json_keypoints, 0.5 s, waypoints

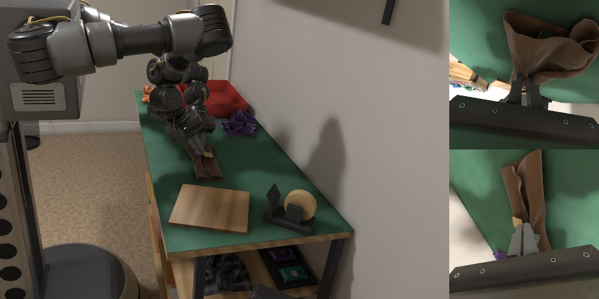R 475 -64 60, 54 6 -84, -84 3 -54, 1. L 486 -23 33, -6 -71 -70, 100 -3 -6, 9. Base. Camera 212 -1134 608, 28 85 -44, 96 -27 8
{"right": {"points": [410.3, -70.5, 161.2, 484.1, -63.9, 66.2, 466.1, -63.4, 54.6]}, "left": {"points": [492.9, 62.0, 117.5, 500.2, -23.2, 32.1, 471.4, -22.5, 33.7]}, "base": [0.0, 0.0, 0.000]}

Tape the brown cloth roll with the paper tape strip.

{"right": {"points": [417.5, -69.1, 152.0, 480.2, -63.2, 49.3, 462.3, -62.7, 40.4]}, "left": {"points": [493.1, 61.4, 116.8, 500.6, -23.4, 31.0, 471.2, -22.6, 32.7]}}
